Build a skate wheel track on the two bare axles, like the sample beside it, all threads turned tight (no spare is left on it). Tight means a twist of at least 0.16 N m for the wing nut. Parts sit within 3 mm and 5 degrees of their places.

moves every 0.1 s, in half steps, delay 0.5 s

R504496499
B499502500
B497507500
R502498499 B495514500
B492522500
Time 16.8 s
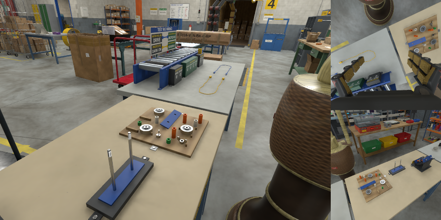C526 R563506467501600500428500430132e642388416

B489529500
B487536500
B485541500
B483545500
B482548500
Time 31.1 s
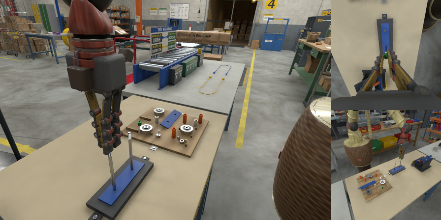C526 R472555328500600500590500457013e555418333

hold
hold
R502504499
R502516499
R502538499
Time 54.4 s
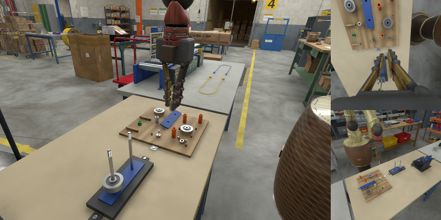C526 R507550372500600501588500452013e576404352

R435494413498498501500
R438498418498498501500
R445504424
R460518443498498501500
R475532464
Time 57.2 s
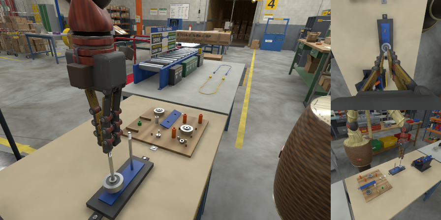C526 R472554328500600500590500456013e555418333

R502516501
R502536501
R502552501
R502568499
R501590498
R498570499500500500504
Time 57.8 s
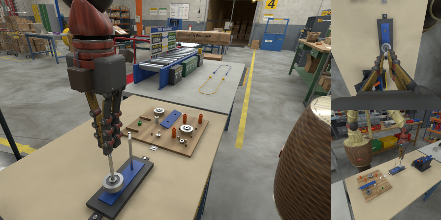C526 R472555328500600500590500456013e554419333

R502538499
R502516499
R501508498501500502514
R500502500
hold
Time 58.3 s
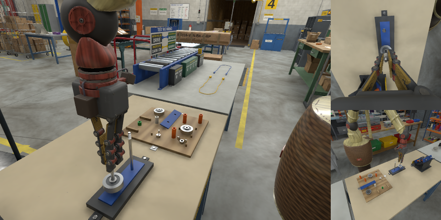C526 R472569328501600500590500456013e548427333

hold
hold
hold
hold
hold
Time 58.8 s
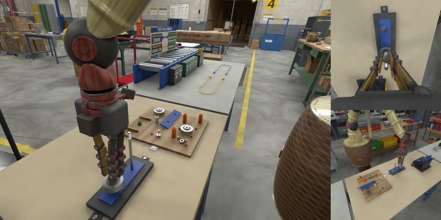C526 R472576328500600501590500456023e545430332

R504486499
R504472499
R504448499
R504430501
R502408501
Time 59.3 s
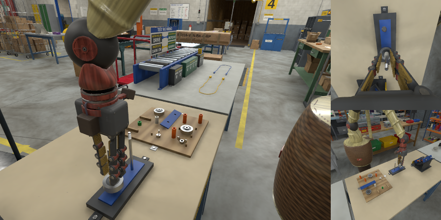C526 R472576328500600501590500456027e545430332

R507400504498500499533
R517412519
R533434538500500500500
R549464562
R563484578
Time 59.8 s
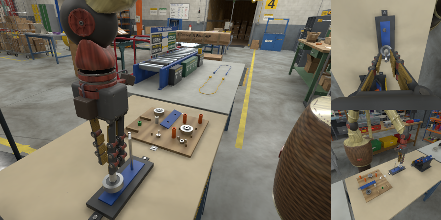C526 R472565328500600501590501456027e549425332

R569498586
R568502588
R569508586
R569514586
R568524584
